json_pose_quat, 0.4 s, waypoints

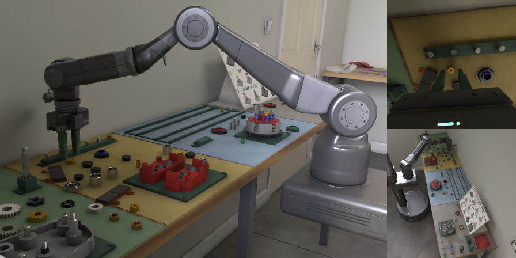R 709 339 884, 0 0 -100, 1 -100 0, 31. Base. Camera -184 1099 1283, 52 -81 -27, -84 -55 3
{"arm": {"position": [0.709, 0.339, 0.884], "rotation": [0.001, 1.000, 0.003, -0.002], "gripper": 0.031}, "base": [0.000, 0.000, 0.000]}

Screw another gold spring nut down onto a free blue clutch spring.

{"arm": {"position": [0.709, 0.339, 0.866], "rotation": [-0.002, 1.000, 0.003, -0.001]}}
